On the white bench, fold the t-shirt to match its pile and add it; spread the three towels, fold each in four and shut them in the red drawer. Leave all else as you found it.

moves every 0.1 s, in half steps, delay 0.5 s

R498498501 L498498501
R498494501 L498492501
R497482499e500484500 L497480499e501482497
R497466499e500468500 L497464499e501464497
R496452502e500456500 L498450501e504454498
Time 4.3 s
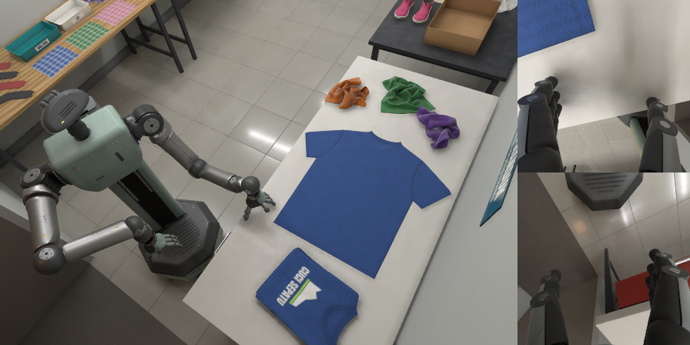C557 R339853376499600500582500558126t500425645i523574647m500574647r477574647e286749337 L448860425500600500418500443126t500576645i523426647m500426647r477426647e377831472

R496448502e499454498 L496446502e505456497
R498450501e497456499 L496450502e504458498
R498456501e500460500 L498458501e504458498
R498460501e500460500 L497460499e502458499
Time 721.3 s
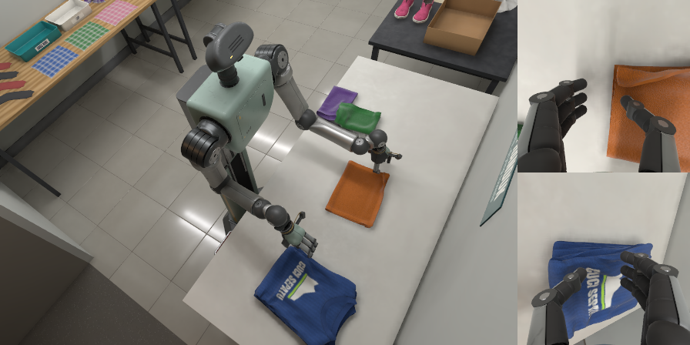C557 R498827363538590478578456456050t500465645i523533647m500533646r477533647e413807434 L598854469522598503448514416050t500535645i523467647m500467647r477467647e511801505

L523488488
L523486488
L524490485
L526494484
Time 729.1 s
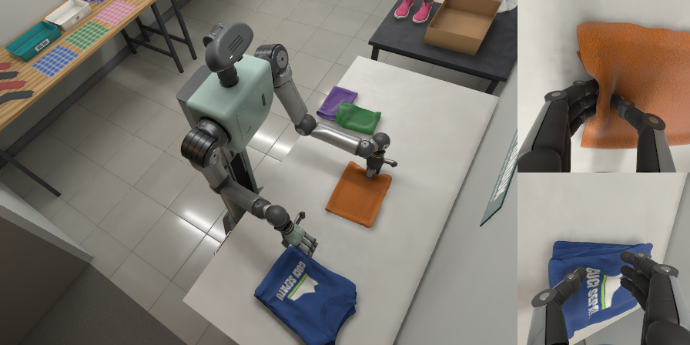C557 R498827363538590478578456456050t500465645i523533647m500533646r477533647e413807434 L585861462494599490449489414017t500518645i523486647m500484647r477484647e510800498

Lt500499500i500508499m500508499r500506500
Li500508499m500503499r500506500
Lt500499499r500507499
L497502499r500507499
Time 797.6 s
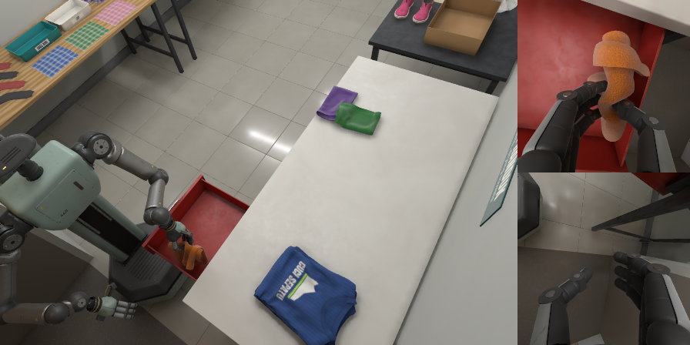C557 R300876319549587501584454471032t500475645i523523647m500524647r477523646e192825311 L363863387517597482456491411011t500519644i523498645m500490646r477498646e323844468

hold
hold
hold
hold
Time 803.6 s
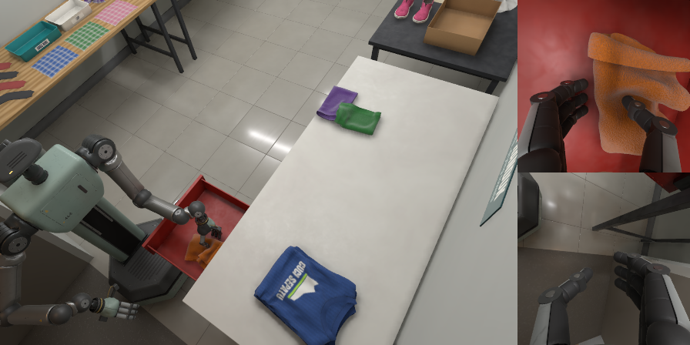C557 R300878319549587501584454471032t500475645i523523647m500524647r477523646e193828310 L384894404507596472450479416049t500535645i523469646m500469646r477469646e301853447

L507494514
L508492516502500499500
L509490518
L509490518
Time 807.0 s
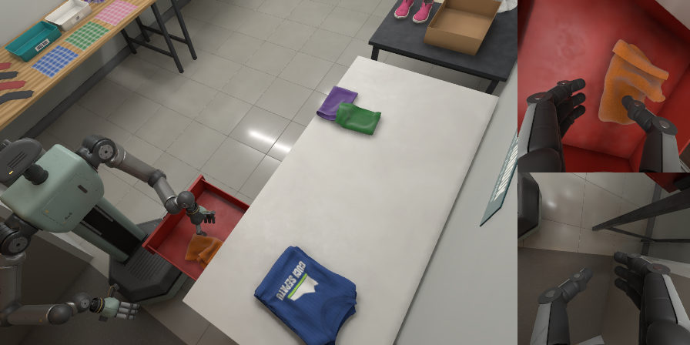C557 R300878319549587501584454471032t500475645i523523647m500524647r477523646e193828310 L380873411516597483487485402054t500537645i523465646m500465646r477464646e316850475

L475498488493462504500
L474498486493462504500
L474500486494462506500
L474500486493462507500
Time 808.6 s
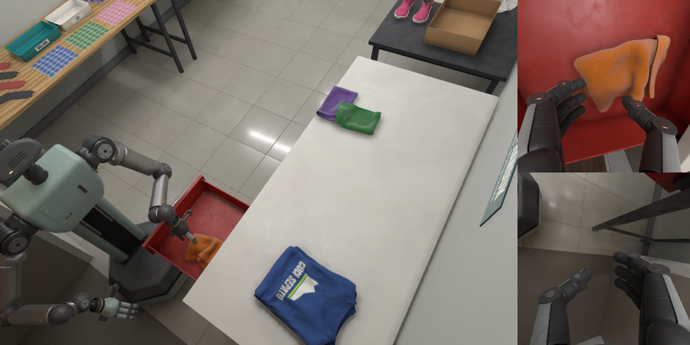C557 R300878319549587501584454471032t500475645i523523647m500524647r477523646e193828310 L360877398517598486581478445055t500537645i523465646m500465646r477464646e324846479

Le532482494
hold
R499498503 L498500504500500500500
hold
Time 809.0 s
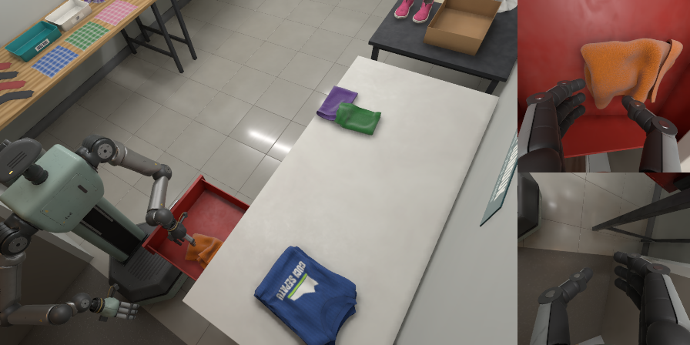C557 R300878319549587501584454471032t500475645i523523647m500524647r477523646e193829310 L357879396516598486590479461055t500537645i523465646m500465646r477464646e326846477

L500500500
L500506500
L500514500500498500500e480512494
L500522500e465520494
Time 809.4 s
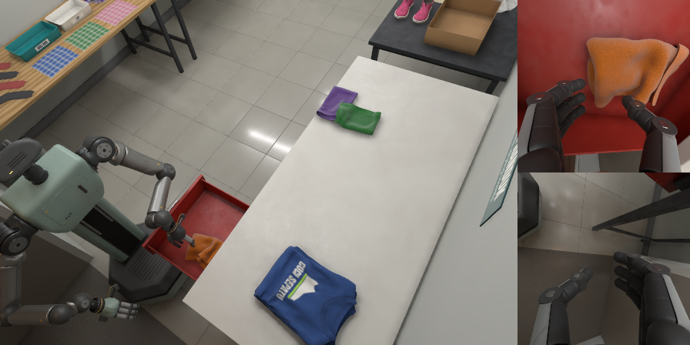C557 R300878319549587501584454471032t500475645i523523647m500524647r477523646e193828310 L356879395516598486591480465055t500537645i523465646m500465646r477464646e330843477

L500526500502498499500e458524491
L500530500e453524490
L500532500501498497500e452522489
L500532500499496498500e454520487
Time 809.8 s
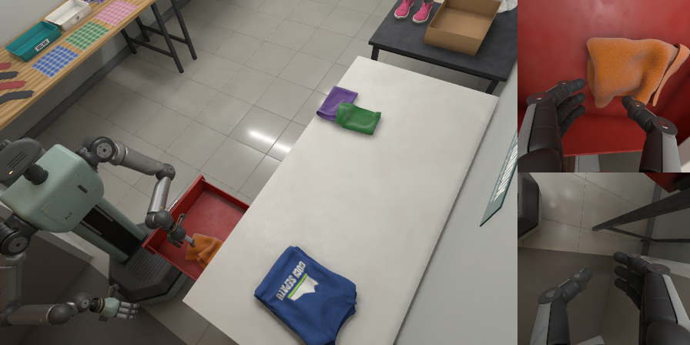C557 R300878319549587501584454471032t500475645i523523647m500524647r477523646e193828310 L357881395517598486592480465055t500537645i523465646m500465646r477464646e328844476

L500528500e463516488
L500524500502498499500e472512487
L500518500502498499500e482508490
L501510502e490504492
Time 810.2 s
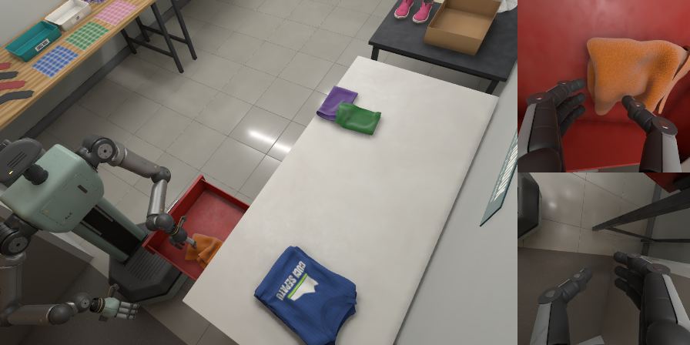C557 R300878319549587501584454471032t500475645i523523647m500524647r477523646e193828310 L357888395517598488592480466055t500537645i523465646m500465646r477464646e319849474

Le496502498
hold
hold
hold
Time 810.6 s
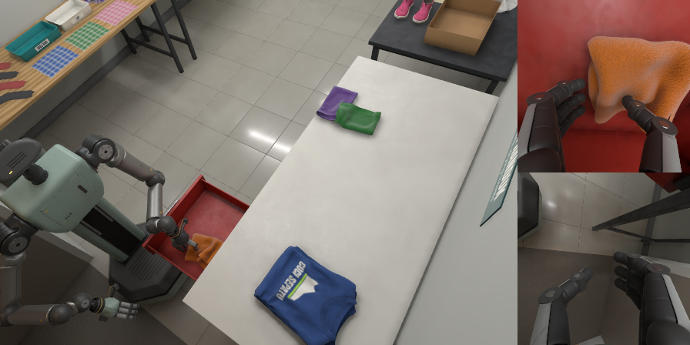C557 R300878319549587501584454471032t500475645i523523647m500524647r477523646e193829310 L357893394518598488593479468055t500537645i523465646m500465646r477464646e312852472

L498500501
L498502501
hold
hold
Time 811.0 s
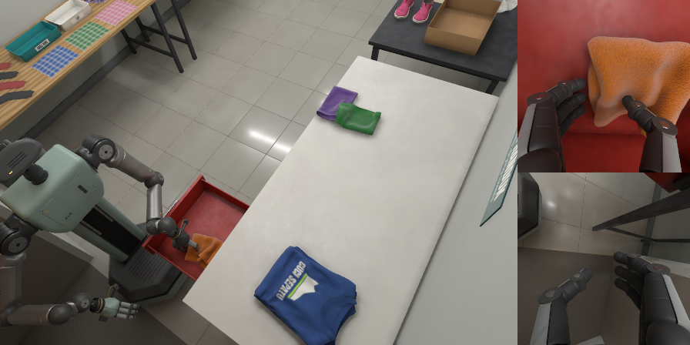C557 R300878319549587501584454471032t500475645i523523647m500524647r477523646e193829310 L357894394518598488593479468055t500537645i523465646m500465646r477464646e312852472

L501502502
hold
hold
hold
hold
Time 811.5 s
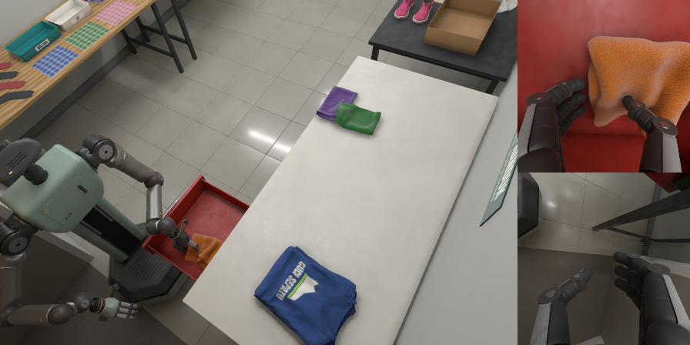C557 R300878319549587501584454471032t500475645i523523647m500524647r477523646e193829310 L357894394518598488592479468055t500537645i523465646m500465646r477464646e312852472

L500502500
hold
hold
L499500503
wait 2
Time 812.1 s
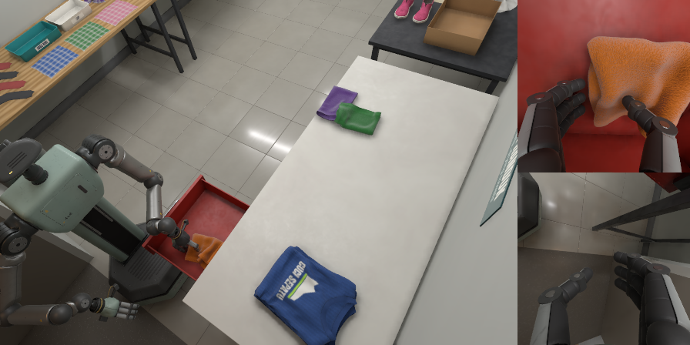C557 R300878319549587501584454471032t500475645i523523647m500524647r477523646e193829310 L357895394518598488592479468055t500537645i523465646m500465646r477464646e311853471

hold
L499502503
hold
hold
L500502500
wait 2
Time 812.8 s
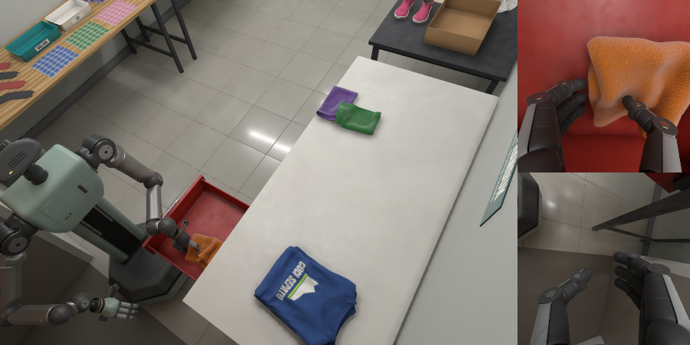C557 R300878319549587501584454471032t500475645i523523647m500524647r477523646e193829310 L357895394518598488592479468055t500537645i523465646m500465646r477464646e311853471

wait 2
Li500499501
hold
Li500498501
hold
L501502502t500497500i500503500m500503500r500503500
L503502501t500495500i500505500m500505500r500505500
L507502500
L507500500t500495500i500505500m500505500r500505500
L506500498t500495500i500505500m500505500r500504500
L506500498t500495500i500505500m500505500r500504500
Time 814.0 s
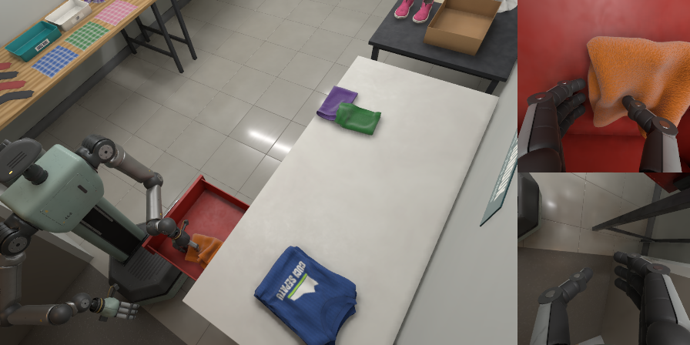C557 R300878319549587501584454471032t500475645i523523647m500524647r477523646e193829310 L357895394518598489593479468054t500537645i523465647m500465646r477465646e311853471

L506500498t500495500i500505500m500505500r500504500
L506500498t500496500i500505500m500505500r500504500
L506502498t500496500i500505500m500505500r500504500
L507500500t500496500i500505500m500505500r500504500
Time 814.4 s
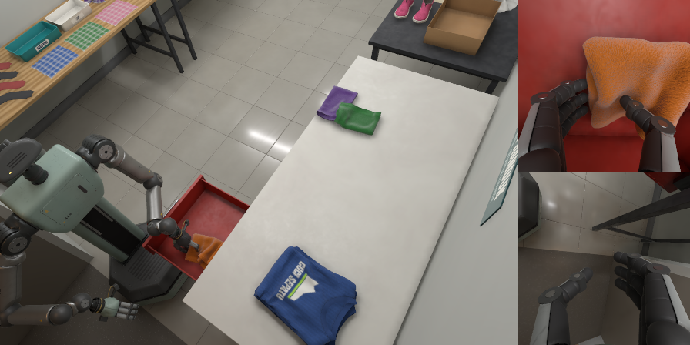C557 R300878319549587501584454471032t500475645i523523647m500524647r477523646e193829310 L359895394518598488592479468044t500532645i523471647m500471646r477470646e311853470

L507500500t500496500i500505500m500505500r500504500
L509502499t500496500i500506499m500505500r500504500
L508500497t500496500m500505500r500504500
L508500497i500506500m500505500r500504500
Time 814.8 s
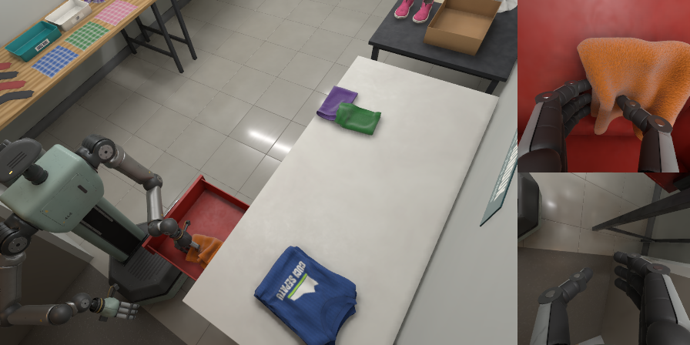C557 R300878319549587501584454471032t500475645i523523647m500524647r477523646e193829310 L360895393518598488593479468033t500527644i523476647m500476646r477474646e310853468

Lt500497501m500505500r500504500
L503500501t500497501i500505500m500505500r500504500
Lt500497501i500506500m500505500r500504501
Lt500496500i500507499m500506499r500504500
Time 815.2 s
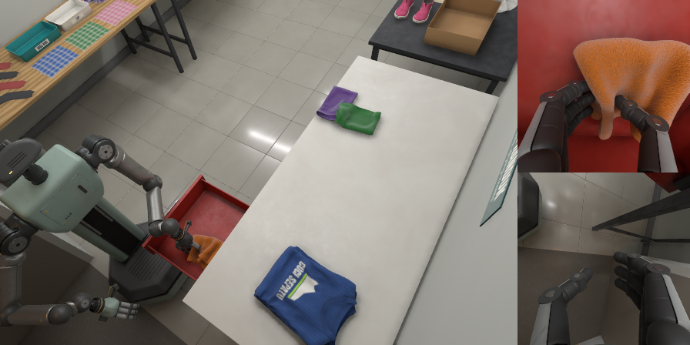C557 R300878319549587501584454471032t500475645i523523647m500524647r477523646e193829310 L361895393518598488593479468025t500523644i523480647m500481647r477478646e311853467

Lt500495500i500507499m500506499r500505500
Lt500499500i500507499m500507500r500506500
Li500507499
Li500507499m500507499r500506500
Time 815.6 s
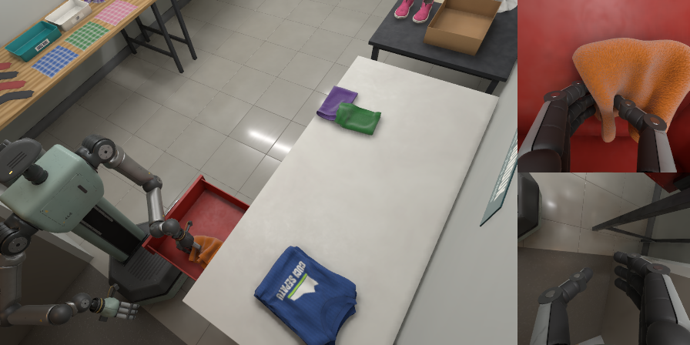C557 R300878319549587501584454471032t500475645i523523647m500524647r477523646e193829310 L362895392518598488593479468018t500521645i523484647m500485647r477483647e311853467

Li500508499m500509499r500506500
Li500508499r500506500
Li500508498m500509498r500507499
Lt500497499i500509498m500504498r500507499
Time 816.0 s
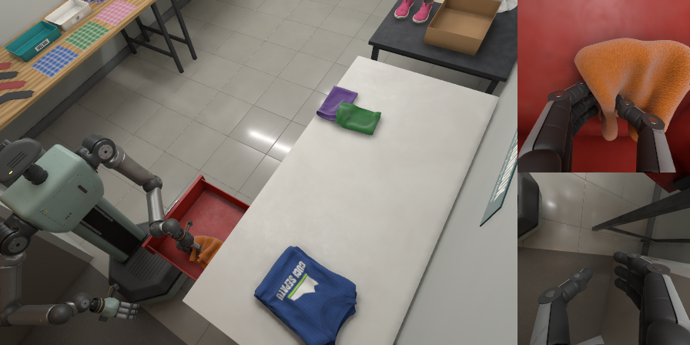C557 R300878319549587501584454471032t500475645i523523647m500524647r477523646e193829310 L362895392518598488593479468016t500522646i523488648m500488648r477488647e311853467

Lt500496498i500504498m500505498r500502499
Lt500486495i500508496m500509496r500505497
Lt500477491i500512494m500514494r500509495
Lt500471488i500515493m500516492r500512494
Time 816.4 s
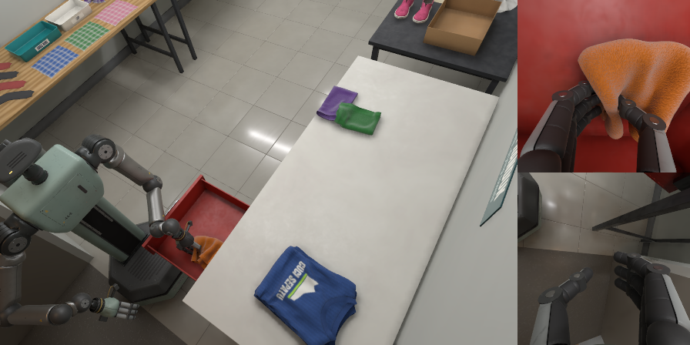C557 R300878319549587501584454471032t500475645i523523647m500524647r477523646e193829310 L362895392518598488593479468014t500524646i523491648m500492649r477493648e311853467

hold
Lr500508496
hold
L499498503
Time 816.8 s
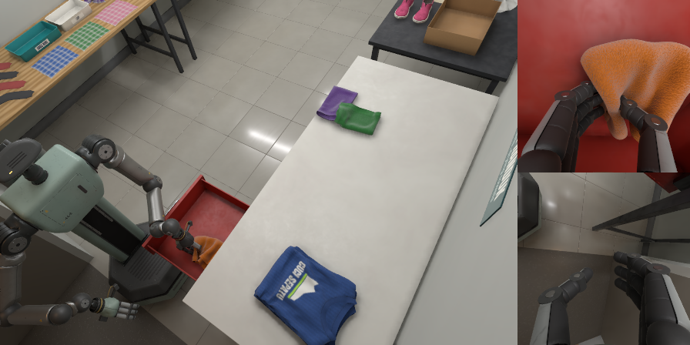C557 R300878319549587501584454471032t500475645i523523647m500524647r477523646e193829310 L362895392518598488593479468011t500523645i523494647m500494648r477498645e311853467

L498492501500502500500
L498484501500504500500
L497476502500506500500t500475489
L497470502500508500500
L496466501499508498500
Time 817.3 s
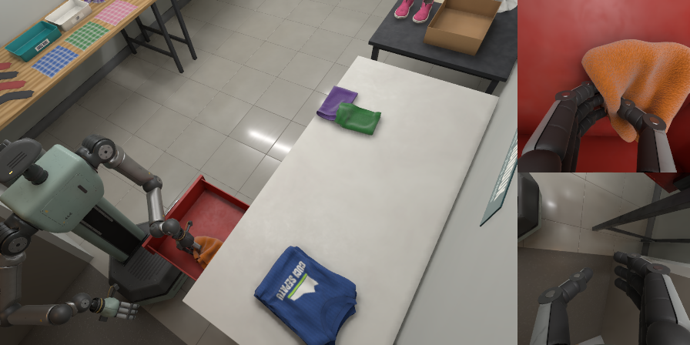C557 R300878319549587501584454471032t500475645i523523647m500524647r477523646e193829310 L362895392518598488593479468010t500521645i523495647m500494647r477500644e311853467

L498462501499508498500
L497464502500508500500
L497466502500508500500
L497470502499508498500
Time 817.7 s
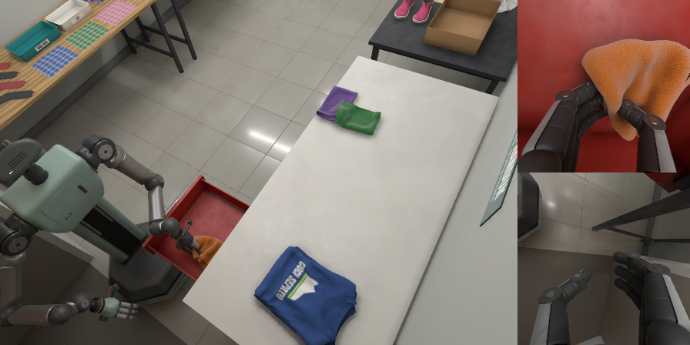C557 R300878319549587501584454471032t500475645i523523647m500524647r477523646e193829310 L362891393518598488591479465009t500521645i523495647m500495647r477500644e315851469

L497476502
L498486501
L501494502500502500500
hold
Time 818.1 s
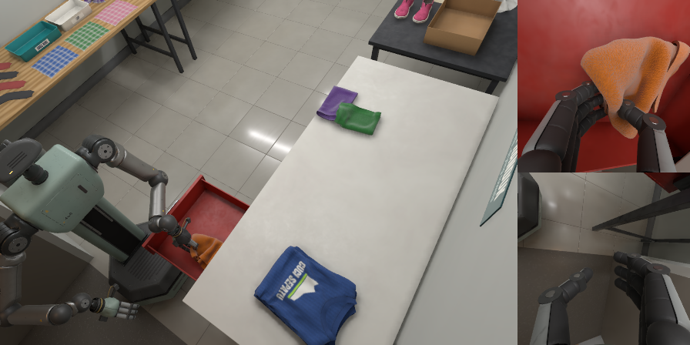C557 R300878319549587501584454471032t500475645i523523647m500524647r477523646e193829310 L361882392518597487589478459009t500521645i523495647m500495647r477500644e321849472

hold
L498498501
R498492501 L498492501
R498482501e502484499 L499482503e499484498
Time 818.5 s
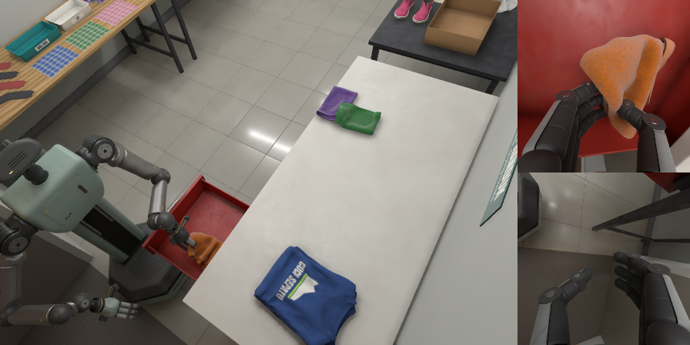C557 R300878319549587501584454471032t500475645i523523647m500524647r477523646e193829310 L361879392518597486588478458009t500521645i523495647m500495647r477500644e323848473

R499468503e501470502 L499470503e496470498
R499458503e503460501 L498458501e498460497
R499450503e505458497 L498450501e506456498
R498450501e505456497 L499450503e506456498
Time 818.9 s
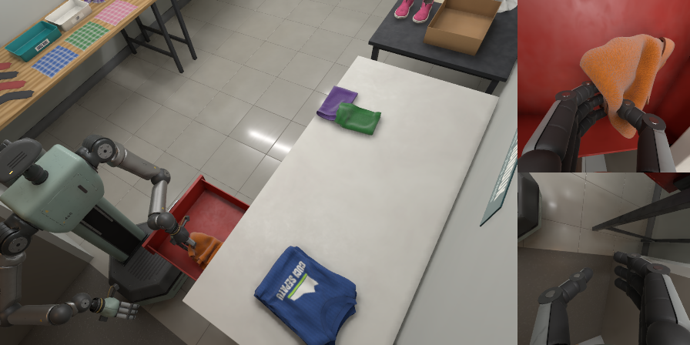C557 R300877319549587501584454471032t500475645i523523647m500524647r477523646e193828310 L361878392518597486588478457009t500521645i523495647m500495647r477500644e323848473

R500452500e503456498 L499452503e502456499
R499456503e502458499 L498456501e499458498
R499456503e503460501 L498456501e499460498
R498456501e503460501 L498456501e499460498
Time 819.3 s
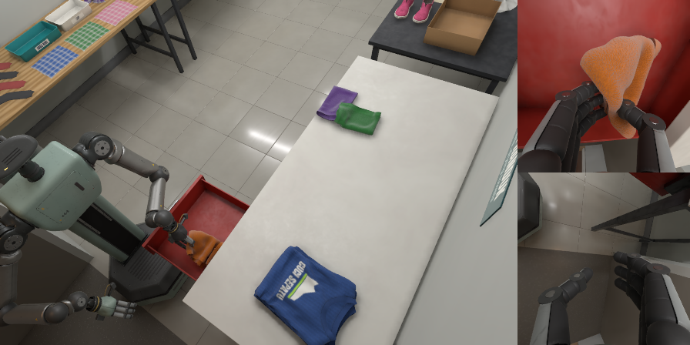C557 R300869319549587501584454471032t500475645i523523647m500524647r477523646e193820310 L361870392518597486588478457009t500521645i523495647m500495647r477500644e323840473

R498458501e502460499 L499458503e499460498
R499458503e502460499 L499458503e499460498
R499458503e503462501 L499458503e499460498
R499460503e501460502 L498460501e499460498
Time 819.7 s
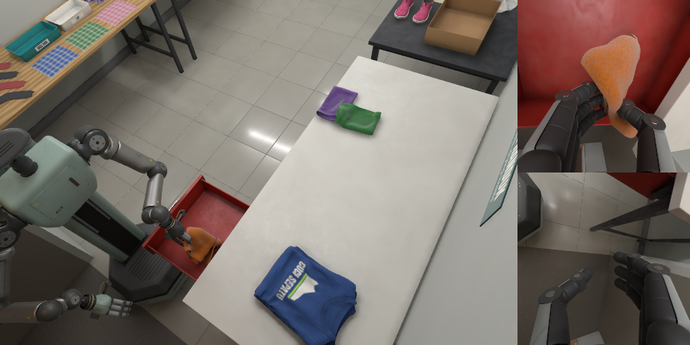C557 R300858319549587501584454471032t500475645i523523647m500524647r477523646e194811309 L361859392518597486588478457009t500521645i523495647m500495647r477500644e324830473

R499462503e501460502 L498460501e498460497
R498458501e503460501 L498458501e499460498
R498456501e503460501 L499458503e499460498
R499464503e499462503 L499464503e496462498
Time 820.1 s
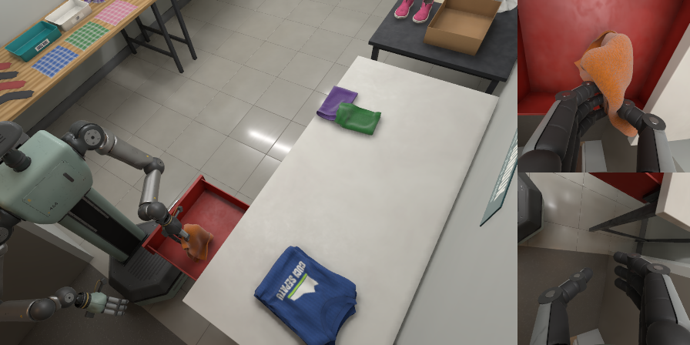C557 R300849319549587501584454471032t500475645i523523647m500524647r477523646e194802309 L361850392518597486588478457009t500521645i523495647m500495647r477500644e324821473

R499474503e497468507 L499474503e490468495
R499486503e499482506 L499486503e491482497
Le498496497
hold
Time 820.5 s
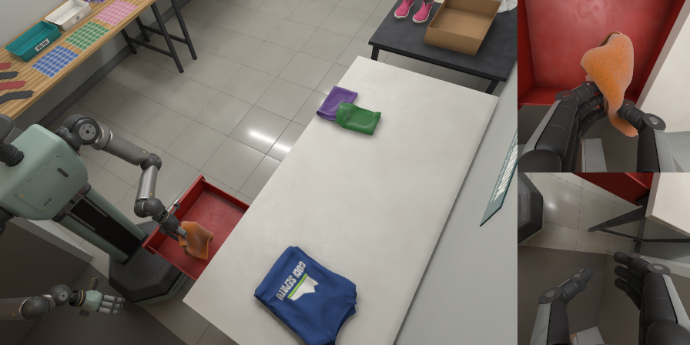C557 R300842319549587501584454471032t500475645i523523647m500524647r477523646e193793309 L361843392518597486588478457009t500521645i523495647m500495647r477500644e324812473

hold
R498496501
hold
hold
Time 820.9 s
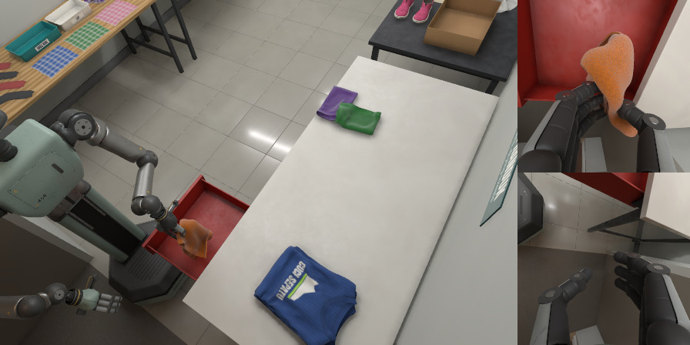C557 R300839319549587501584454471032t500475645i523523647m500524647r477523646e193789310 L361840392518597486588478457009t500521645i523495647m500495647r477500644e322808473

hold
hold
hold
hold
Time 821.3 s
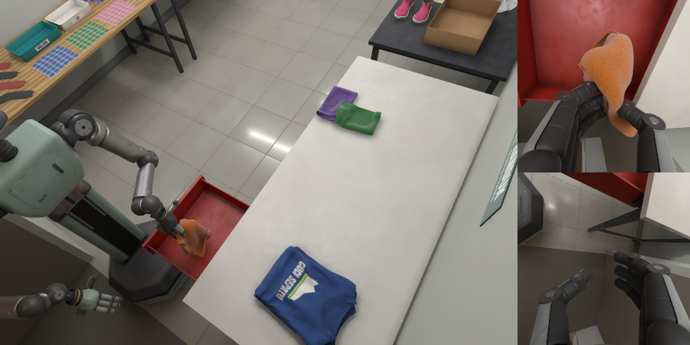C557 R300838319549587501584454471032t500475645i523523647m500524647r477523646e193788310 L361839392518597486588478457009t500521645i523495647m500495647r477500644e322808473

hold
hold
hold
hold
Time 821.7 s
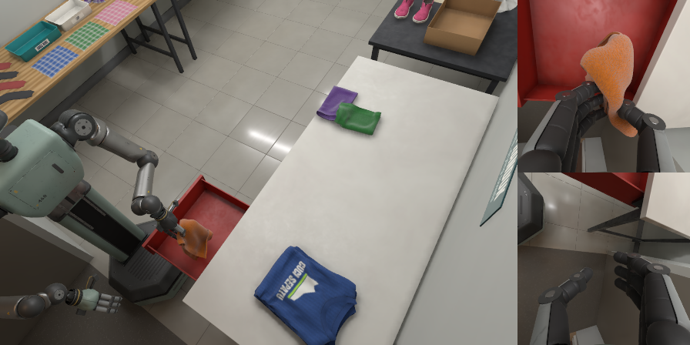C557 R300838319549587501584454471032t500475645i523523647m500524647r477523646e193788310 L361839392518597486588478457009t500521645i523495647m500495647r477500644e322808473

hold
L498496501502506499500
L497494499502514499500
L497494499502518499500
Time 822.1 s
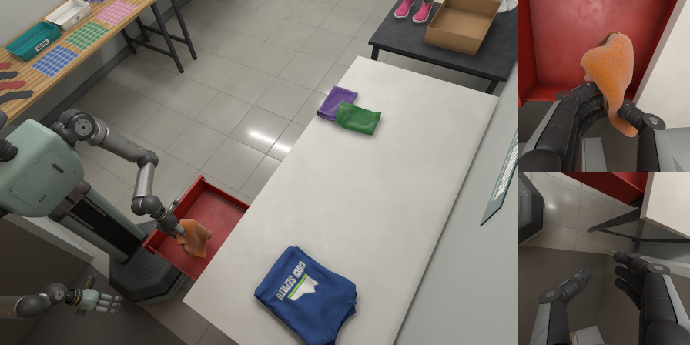C557 R300838319549587501584454471032t500475645i523523647m500524647r477523646e193788310 L361839392518597486588478457009t500521645i523495647m500495647r477500644e322808473

L496496498503518498500
L496494498502520496500
L498494497502522496500
L498494497505524497500
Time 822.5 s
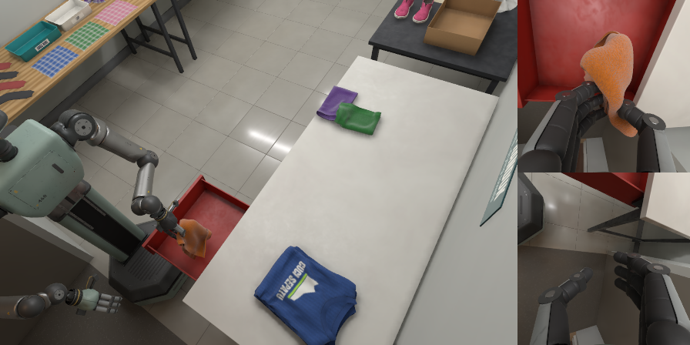C557 R300838319549587501584454471032t500475645i523523647m500524647r477523646e193788310 L361839392517597486585478452009t500521645i523495647m500494647r477500644e322808473

L498494497505526497500
L497494495505528497500
L497496495505528497500
L497494495505530497500
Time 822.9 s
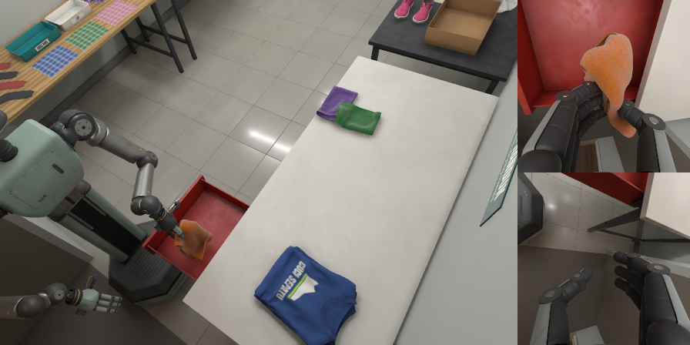C557 R300838319549587501584454471032t500475645i523523647m500524647r477523646e193788310 L361838391517597485577477441008t500520645i523495647m500494647r477500644e321809472

L497494495505530497500
L496496493505532497500
L497496492505532497500
L497496492507532496500
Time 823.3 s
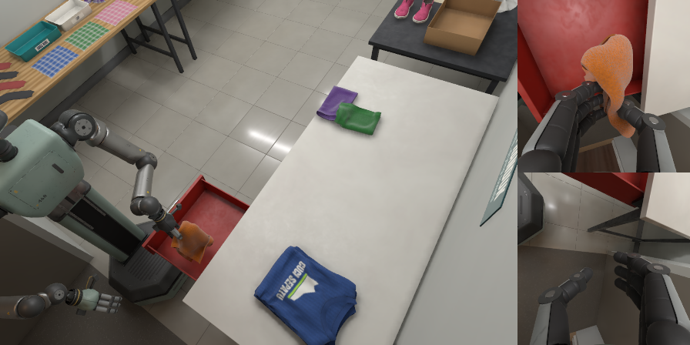C557 R300838319549587501584454471032t500475645i523523647m500524647r477523646e193788310 L360838390517598486563479426008t500520645i523495647m500494647r477501644e321809470

L496498491506532494500
L495498492504532495500
L495498492504534495500
L496498491504534495500
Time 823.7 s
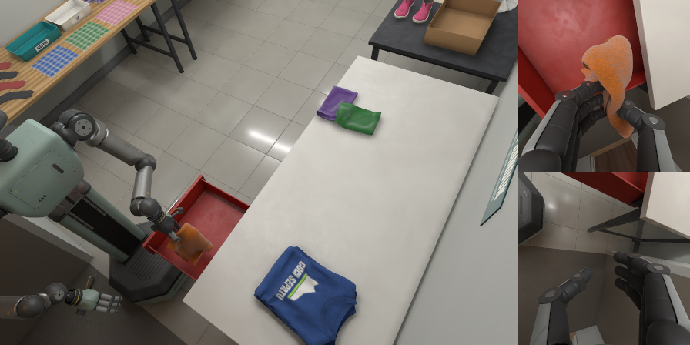C557 R300838319549587501584454471032t500475645i523523647m500524647r477523646e193788310 L360837388515598487541481411008t500520645i523495647m500494647r477501644e320810468

L496500491506532494500
L496500491506532494500
L496500491505530497500
L497500492505530497500
